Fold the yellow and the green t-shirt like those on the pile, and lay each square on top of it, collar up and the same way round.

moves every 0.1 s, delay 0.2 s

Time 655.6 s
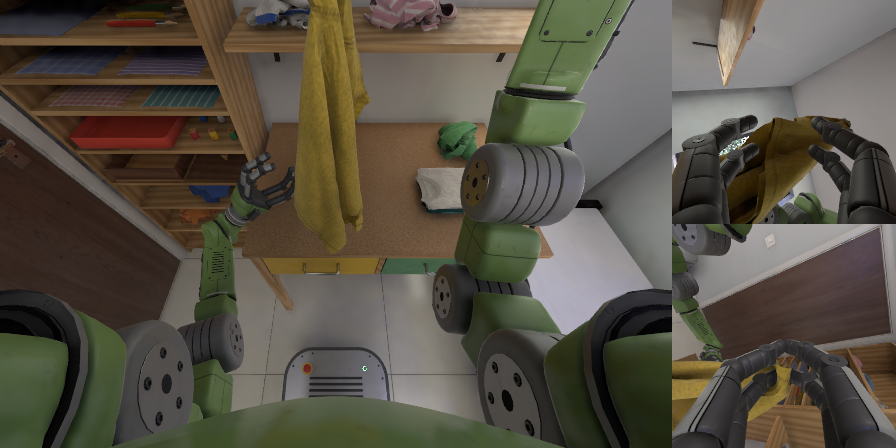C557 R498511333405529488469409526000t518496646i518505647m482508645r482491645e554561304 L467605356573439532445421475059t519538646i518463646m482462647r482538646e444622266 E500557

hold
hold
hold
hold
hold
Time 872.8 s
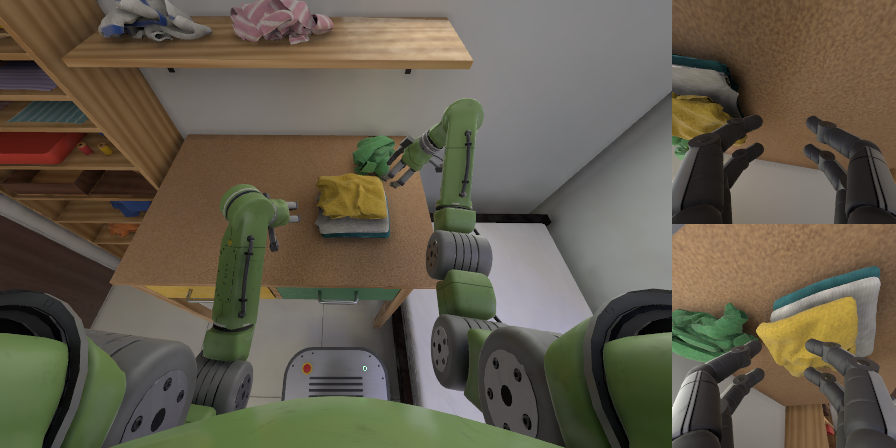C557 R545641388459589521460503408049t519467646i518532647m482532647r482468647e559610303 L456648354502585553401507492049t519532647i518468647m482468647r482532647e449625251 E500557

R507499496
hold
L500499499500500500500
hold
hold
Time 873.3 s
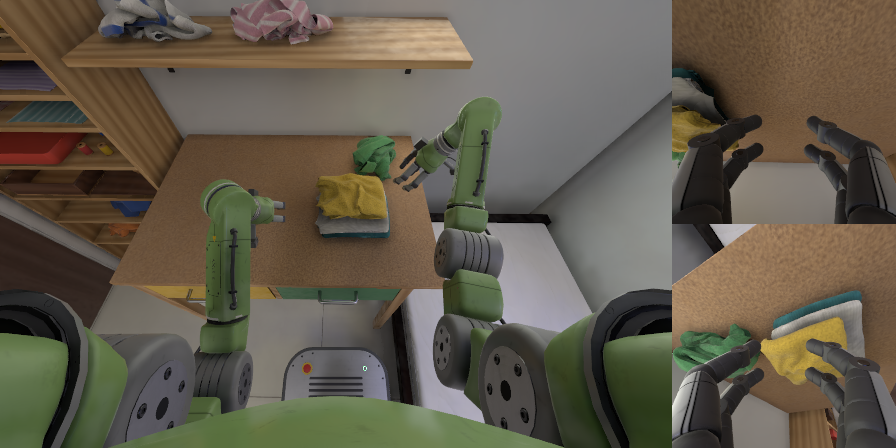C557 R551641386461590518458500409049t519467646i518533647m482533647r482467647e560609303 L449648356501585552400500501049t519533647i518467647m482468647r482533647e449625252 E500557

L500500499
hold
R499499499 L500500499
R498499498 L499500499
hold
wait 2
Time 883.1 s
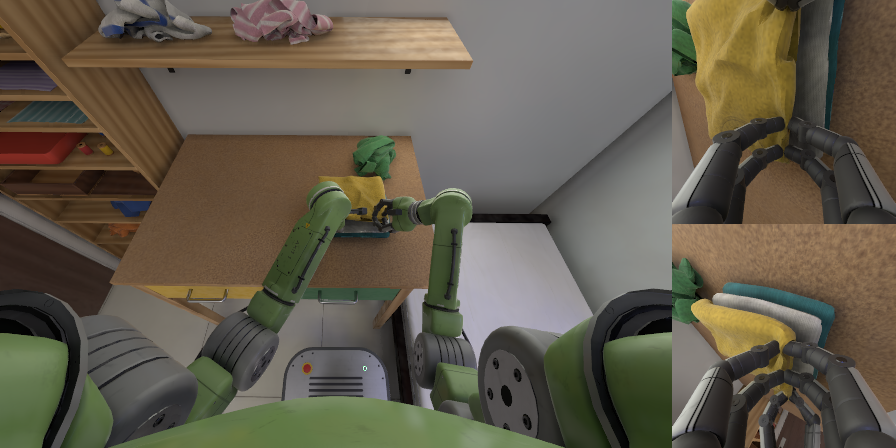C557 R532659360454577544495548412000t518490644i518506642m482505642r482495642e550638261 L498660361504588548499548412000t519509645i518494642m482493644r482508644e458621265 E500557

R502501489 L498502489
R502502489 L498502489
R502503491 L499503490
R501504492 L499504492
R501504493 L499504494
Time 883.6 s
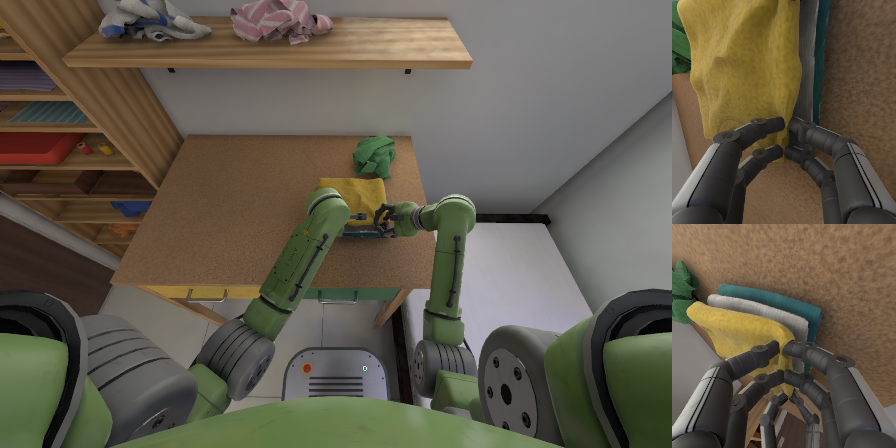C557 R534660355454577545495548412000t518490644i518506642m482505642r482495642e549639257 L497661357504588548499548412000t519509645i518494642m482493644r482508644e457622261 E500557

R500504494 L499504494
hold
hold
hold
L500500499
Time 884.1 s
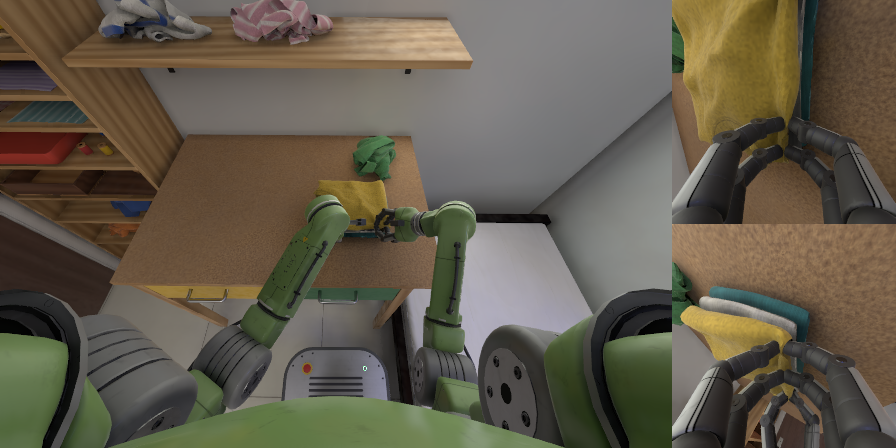C557 R534661353454577544495548412000t518490644i518506642m482505642r482495642e549639254 L497663355504588548499548412000t519509645i518494642m482493644r482508644e456622259 E500557

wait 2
Lt500479489i500526485
Rt500515493i500482491m500482491r500518491 Lt500485493i500519491m500521489r500479489
Rt500502499i500498500m500499500r500501500 Lt500497499i500503500m500505498r500495498
R500499499t500493502i500511504m500512504r500489504 Lt500508501i500490503m500491502r500509502
Rt500493502i500511504 L499498499t500506501i500490503m500492502r500508502
R500498499t500489502i500516503m500513502r500487502 Lt500512501i500484503m500486502r500514502
R500498498t500496501i500506501m500505501r500494501 L500498498t500504501i500493502m500494501r500505501
R500497497t500494500i500507500m500507500r500492500 L500498498t500506500i500492500m500493500r500507500
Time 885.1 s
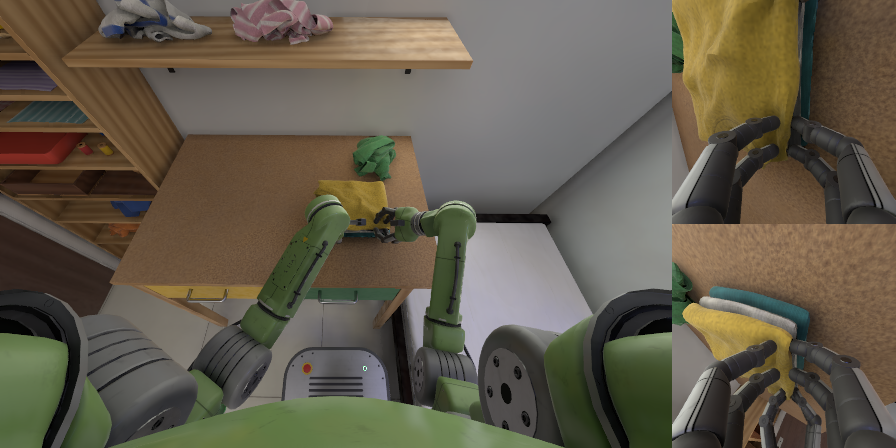C557 R534661353454577544495548412019t518482646i518517646m482516646r482484646e549639254 L497663355504588548499548412018t519517646i518484646m482484646r482517646e456622259 E500557

R499497497t500498500i500502500m500504500r500496500 L500497497t500502500i500497500m500497500r500503500
R499496496t500495500i500505500m500506500r500494500 L500496496t500505500i500495500m500495500r500505500
R500495495t500498500i500502500r500497500 L500495495t500503500i500497500m500497500r500503500
R500492494t500496500i500504500m500505500r500496500 L499492494t500504500i500496500m500496500r500504500
R499489493m500503500 L499489493
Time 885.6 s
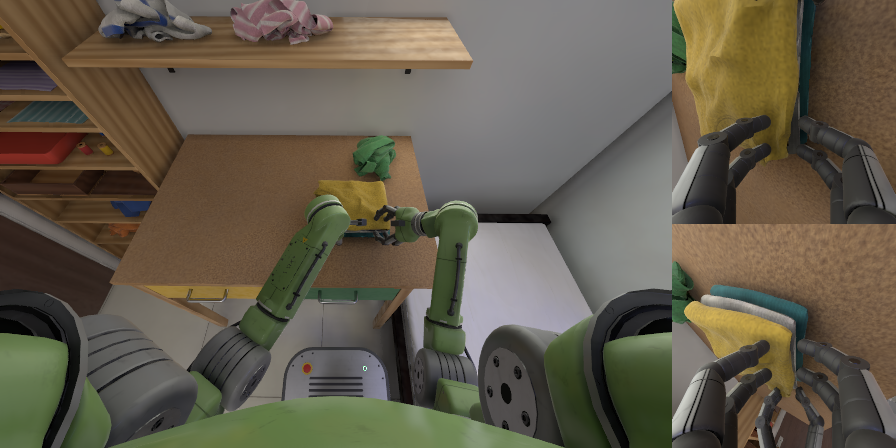C557 R534659352454577545495548412032t518476647i518524647m482524646r482476646e549639253 L497661353504588548499548412033t519524646i518476647m482476647r482524647e455622259 E500557

R499484493t500497500i500503500m500503500r500497500 L500484493t500503500i500497500m500497500r500503500
R500481496500501500500t500498500i500503500m500502500r500497500 L499481494i500497500m500497500r500503500e500498500
R503482502498506501500i500502500r500498500 L493482495500503502500i500498500m500498500r500502500e499502500
R505483507496511502500t500498500i500502500m500502500r500498500 L487484496500506504500t500501500m500498500
R505484511495514503500i500501500r500499500 L483485496501507505500t500501500i500499500m500499500r500501500
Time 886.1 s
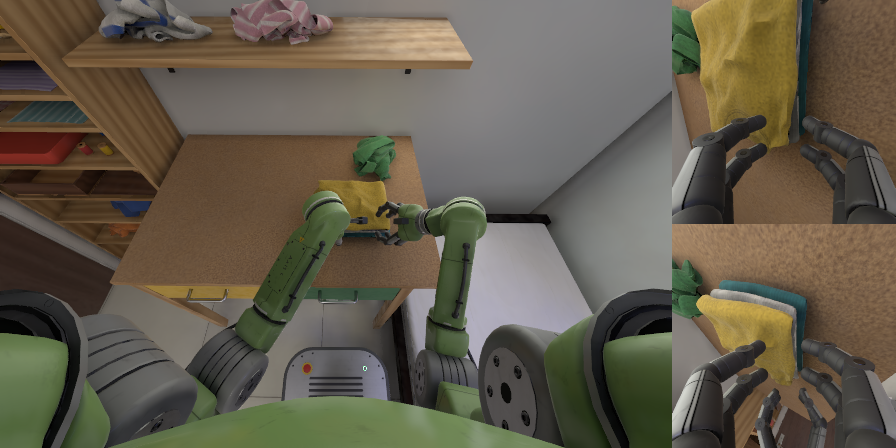C557 R534652350456577546491547412040t518472647i518528647m482528646r482472646e549637254 L496653350504588548497548412041t519528646i518472647m482472647r482528647e455621258 E500557

R505486511495513503500t500499500m500501500 L484486496501507504500
R503491507497508502500 L490491497500504503500
L496496498
R500499500500501500500e500503503 Le500503501
L500499499500500500500
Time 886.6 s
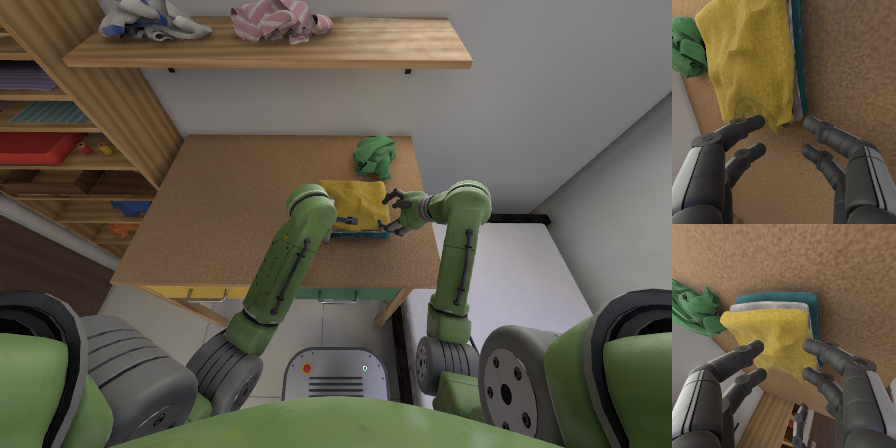C557 R537646355460579547475540412042t518471647i518529647m482529646r482471647e550634259 L490648349503588548486548413042t519529646i518471647m482471647r482529647e453620256 E500557

hold
R500498500500501500500i500501500r500499500 L498499499500501500500t500501500m500499500
R501494505498506501500 L492495498501503502500
R503491510496511502500t500499500i500501500m500501500 L486490497501506504500t500501500i500499500m500499500r500501500
R504490514495514502500 L483488497501507505500
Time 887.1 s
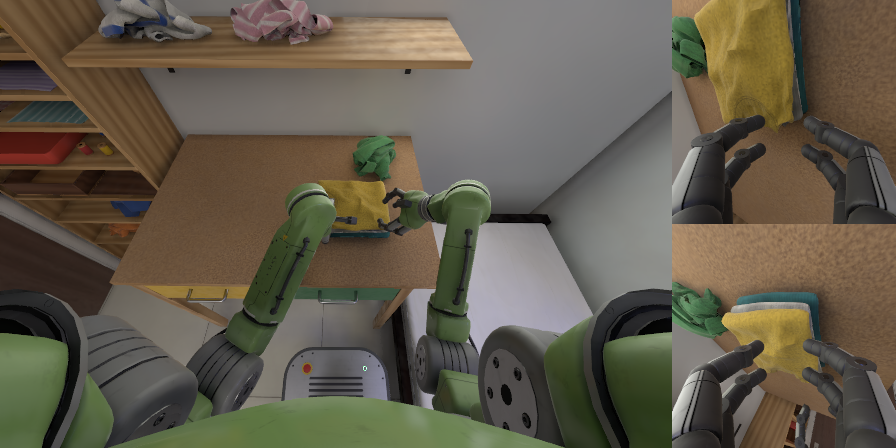C557 R537645356462579548471539413043t518471647i518530647m482529646r482470647e550635260 L488647349503587548484548414043t519530646i518471647m482470647r482529647e453621255 E500557

R504492516494514503500t500499500i500501500r500499500 L481488497500507505500
R505493517494514503500m500501500 L481489497500507505500
R504495517495515503500t500499500i500501500m500501500r500499500 L481490497501508505500
R503496517495515503500 L481490498501508505500
R503496518495514502500i500501500m500501500r500499500 L481491498501507505500
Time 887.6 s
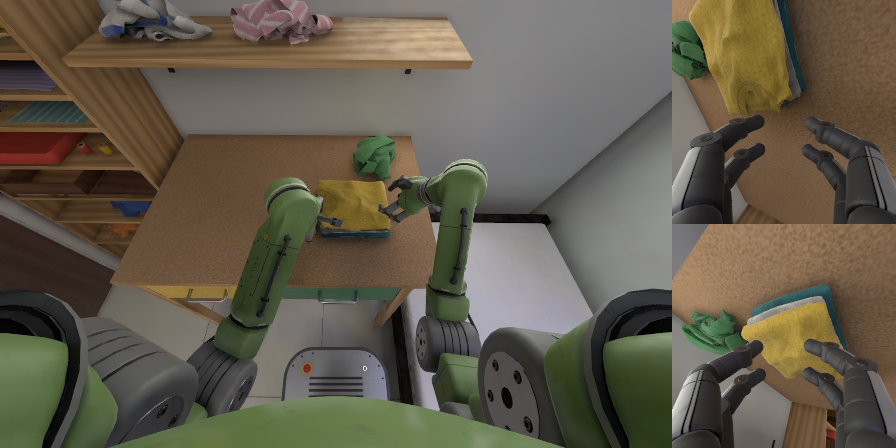C557 R540642366471583548445527421045t518469647i518531647m482530647r482469647e550631269 L478641348502587549466547418044t519530646i518470647m482470647r482530647e451620252 E500557

R503496520495514502500 L480491498501507505500
R501497521495515503500 L479492498500507505500
R501498522495515503500 L480491499500507505500
R501497522496514502500t500499500i500501500m500501500r500499500 L479492499501507505500
R500497523496514502500 L479492499501507505500
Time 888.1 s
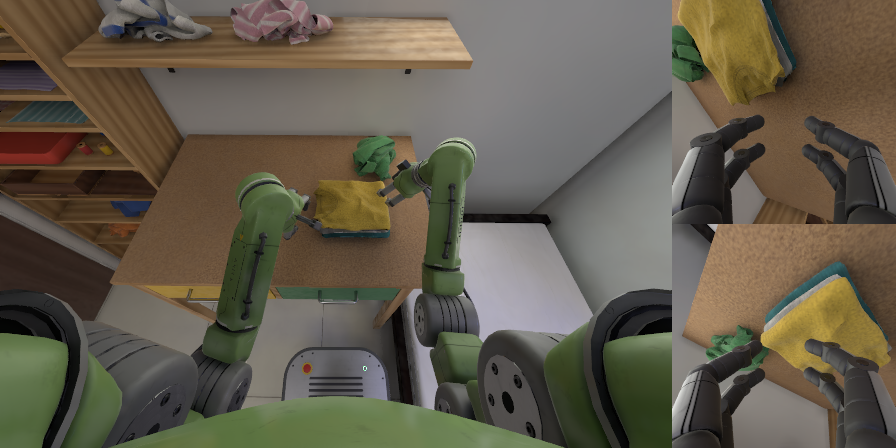C557 R541641376478586546426517434046t518469647i518531647m482531646r482469646e550626280 L468637347502587550453545424044t519530646i518470647m482470647r482530647e450619251 E500557

R499497524495514503500t500499500m500501500 L479493499500507505500
R498497526495515503500 L478493499500507505500
R498498526495515503500t500499500i500501500m500501500r500499500 L478494500501507505500
R498498527495514503500 L478494500501508505500
R498498528496514503500m500501500 L478494500501508505500
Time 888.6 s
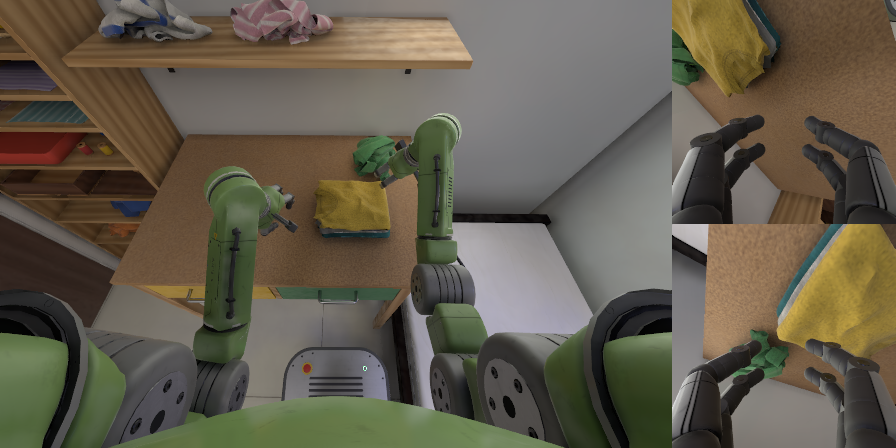C557 R541640391486590542410506457049t518468647i518532647m482532646r482468646e549618293 L456633347501586551438541432044t519530646i518470647m482470647r482530647e450619250 E500557

R497498528496514502500 L477495501501507505500
R497498527496514502500 L478497501500506505500
R498498517498509502500 L486498500500504503500
hold
R501500498500500500500
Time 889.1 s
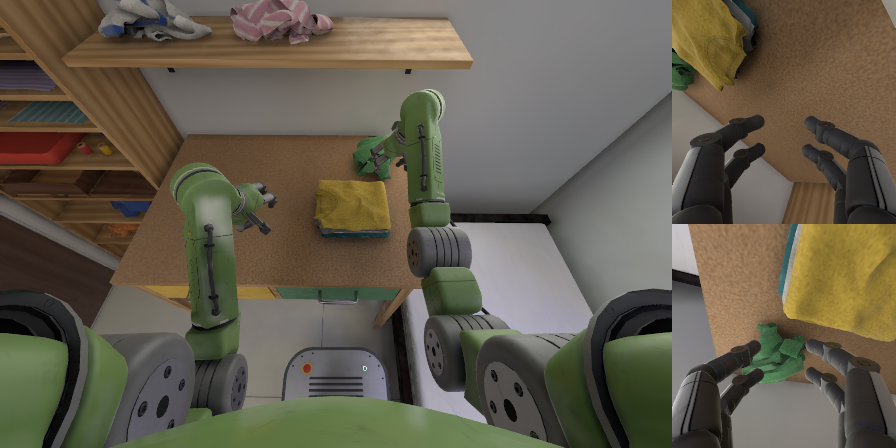C557 R540640403491592538403500476049t518467647i518533647m482533646r482467646e547608307 L446631348500586551429536440044t519530646i518470647m482470647r482530647e449619250 E500557

hold
hold
hold
hold
R500499500
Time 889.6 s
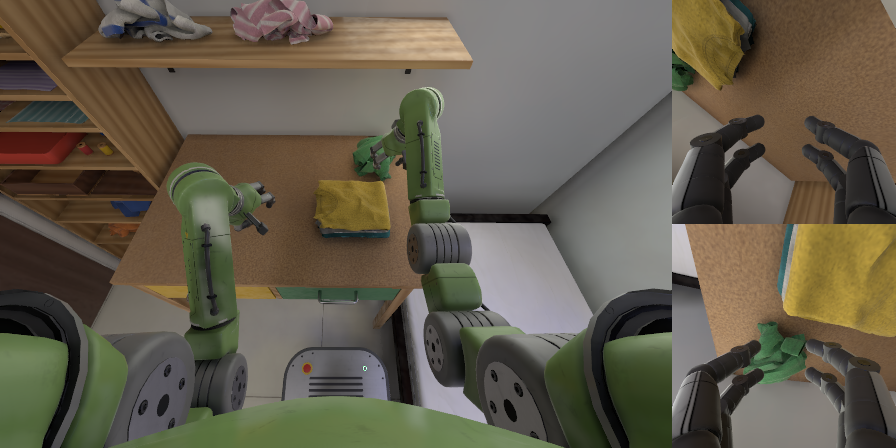C557 R540640403491592537403500476049t518467647i518533647m482533646r482467646e547608307 L446631348500586552429536440044t519530646i518470647m482470647r482530647e449619251 E500557

R500499500 L500500499
hold
hold
hold
R503506506501500500500t500498500i500503500m500502500r500497500
R507512514502499500500t500497500m500503500
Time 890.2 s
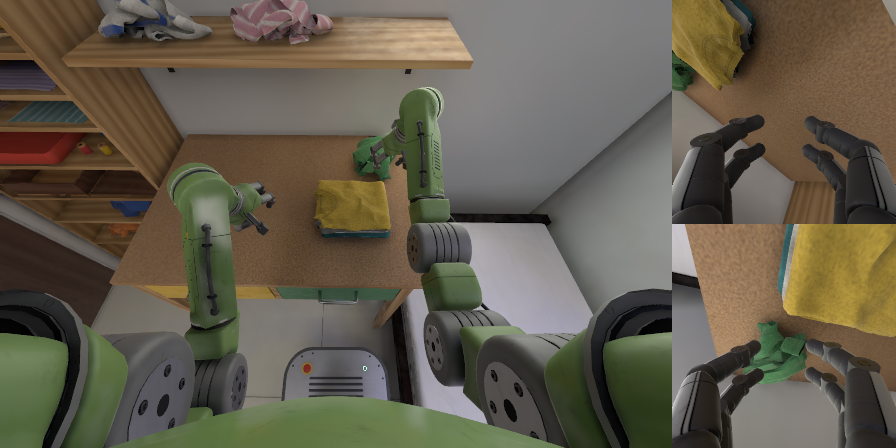C557 R540640403491592537403500476049t518467647i518533647m482533646r482467646e547608307 L446631348500586552429536440044t519530646i518470647m482470647r482530647e449619251 E500557

R508515517t500496500i500504500m500504500r500496500
R508516517502498500500i500502500
R507517516t500496500i500504500m500504500r500496500
R507517514502499501500t500498500i500503500 L500499499
R506517513502499501500t500496500i500504500m500504500r500496500
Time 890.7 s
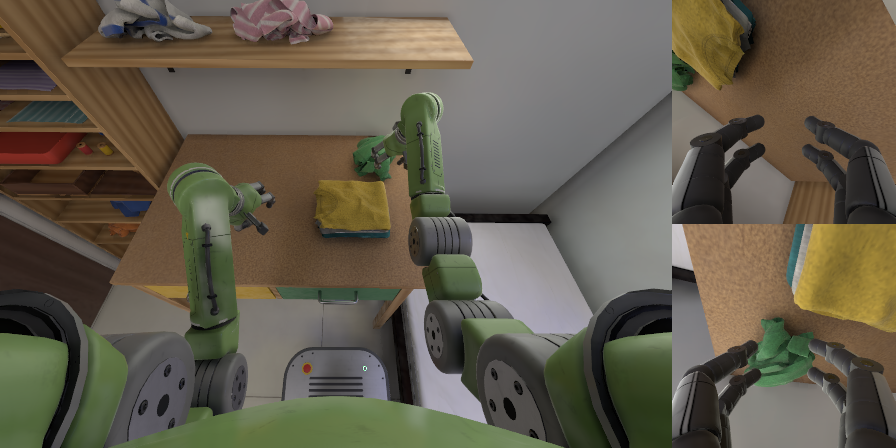C557 R543647411490592539404500474057t518463647i518536647m482536646r482463646e549608312 L446631348500586552429536440044t519530646i518470647m482470647r482530647e449619251 E500557

R506518513502499500500t500498500
R506519513502499500500t500496500i500504500m500504500r500496500
R505518511502499500500
R503511507
R501503502
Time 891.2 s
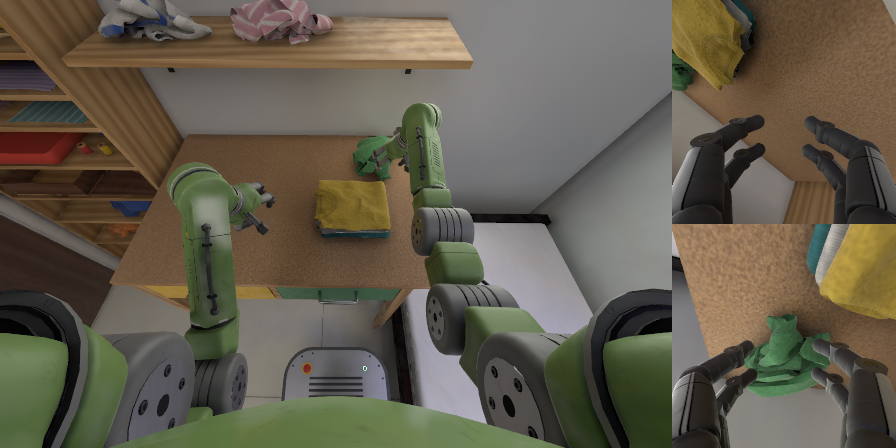C557 R546658419488591541404500472068t518458647i518542647m482542646r482458646e551607316 L446631348500586552429536440044t519530646i518470647m482470647r482530647e449619251 E500557

R500500499501500500500
R500499498
hold
hold
hold
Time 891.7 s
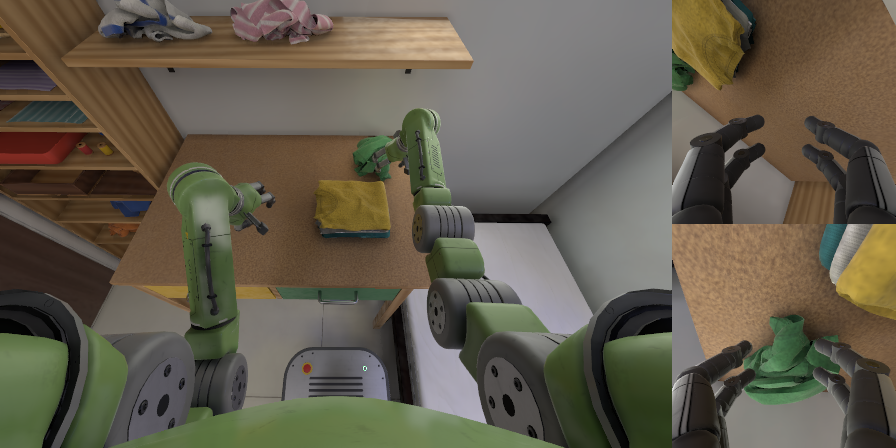C557 R547659420488590542404500471069t518457647i518542647m482543646r482457646e551607317 L446631348500586552429536440044t519530646i518470647m482470647r482530647e449619251 E500557

R498508501
R497516503501500500500
R496520504502500501500
R496520504
R497517503
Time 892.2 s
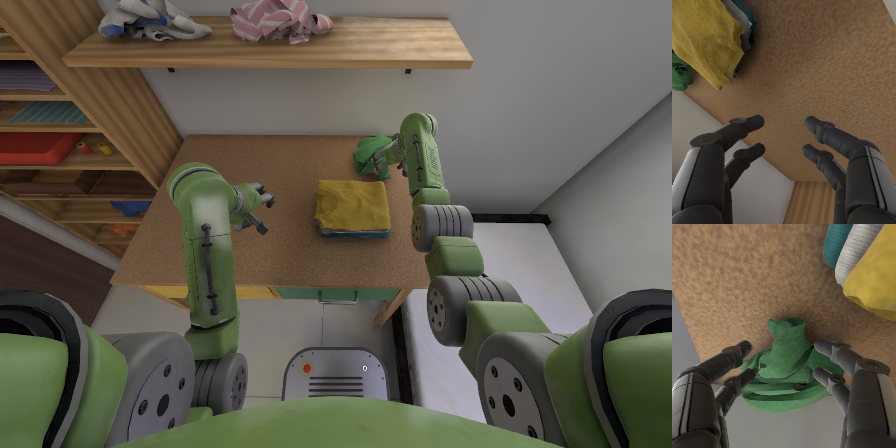C557 R546665421487590542404500471069t518457647i518543647m482543646r482457646e551608317 L446631348500586552429536440044t519530646i518470647m482470647r482530647e449619251 E500557

R498513502t500501500i500498500m500498500r500502500
R498509501i500499500m500499500r500501500
R499506499
R500503499
hold
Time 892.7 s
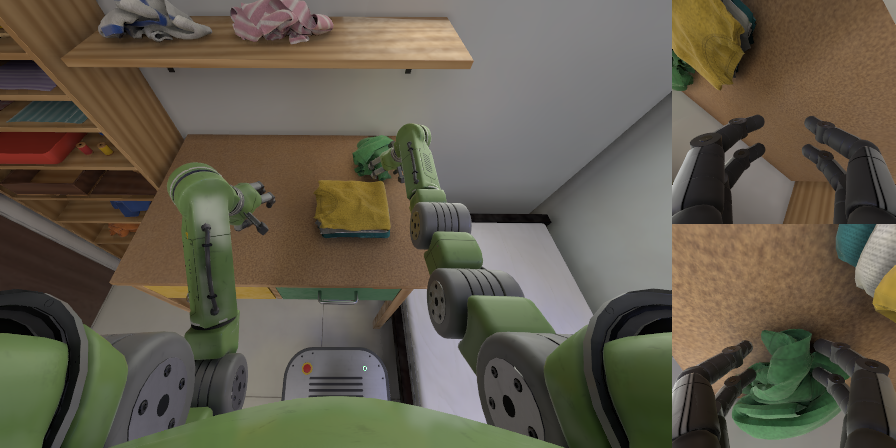C557 R544672423487589543404500471068t518458647i518542647m482542646r482458646e550608319 L446631348500586552429536440044t519530646i518470647m482470647r482530647e449619251 E500557

hold
Rt500503500i500497500m500497500r500503500
Ri500495500m500495500r500505500
Rt500511499i500484498m500484498r500516498
Rt500502500i500498500m500498500r500502500
Rt500509499i500489499m500489499r500511499
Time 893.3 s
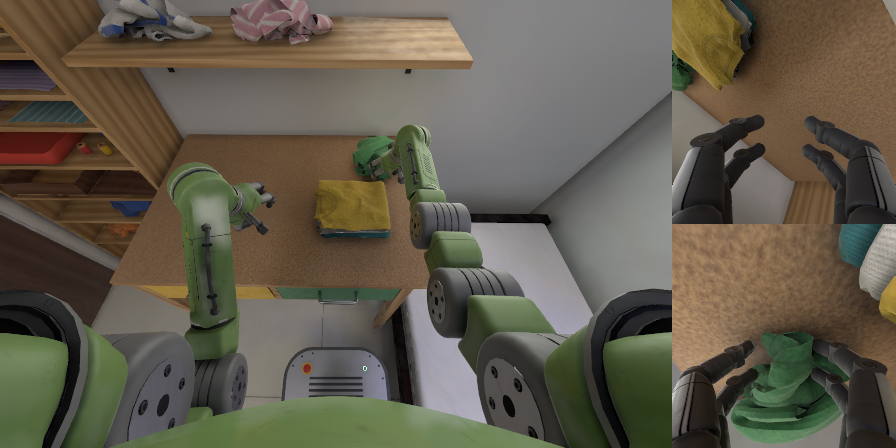C557 R545672423487589543404500471056t518463646i518535646m482536646r482465646e550608319 L446631348500586552429536440044t519530646i518470647m482470647r482530647e449619251 E500557

Rt500500501i500502501m500502501r500498501
Rt500501501i500498501m500499501r500501501
Rt500501500i500499500m500499500r500501500
Rt500506499i500491499m500491499r500509499
Rt500502500i500497500m500498500r500502500
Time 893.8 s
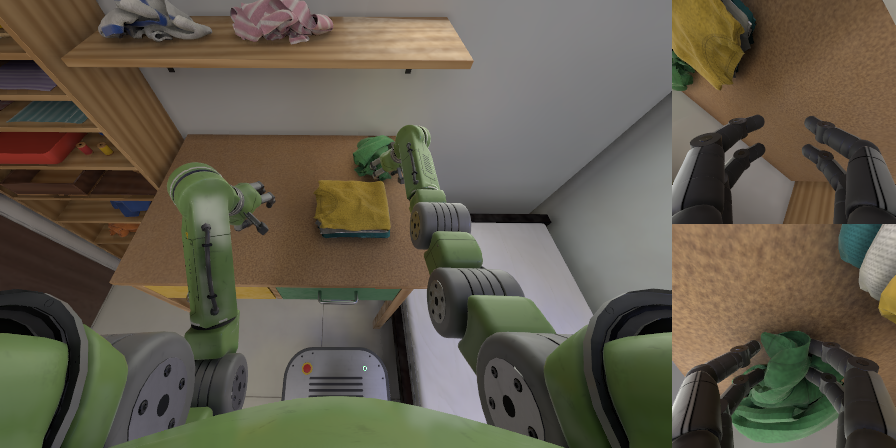C557 R545672423487589543404500471047t518467647i518531647m482532647r482469647e550608319 L446631348500586552429536440044t519530646i518470647m482470647r482530647e449619251 E500557

Rt500506499i500491498m500491498r500508498
Rt500515496i500480494m500480494r500519494
Rt500523492i500470487m500470488r500530488
Rt500523491i500470485m500469486r500531486
Rt500517494i500479490m500478490r500522490
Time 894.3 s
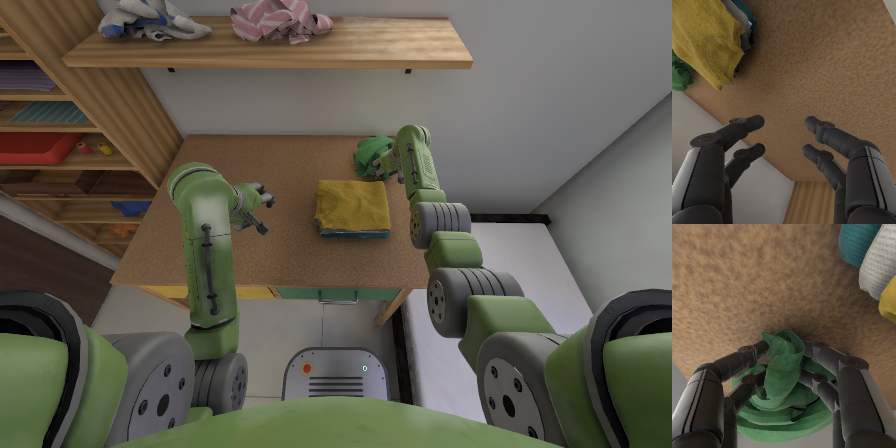C557 R545672423487589543404500471007t518485642i518508641m482511641r482490641e550608319 L446631348500586552429536440044t519530646i518470647m482470647r482530647e449619251 E500557

Ri500484494m500480492r500520492
Ri500482492m500479490r500521490
Rt500517492i500478489m500476488r500525487
Rt500518492i500477488m500475487r500526486
Rt500519491m500474486
Ri500476487r500527485
Rt500520490i500476486m500473485
hold
Rm500472484r500528484
Rt500521489i500475485
hold
hold
Rr500528483
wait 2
R500485501505500501500
R501470505509500503500
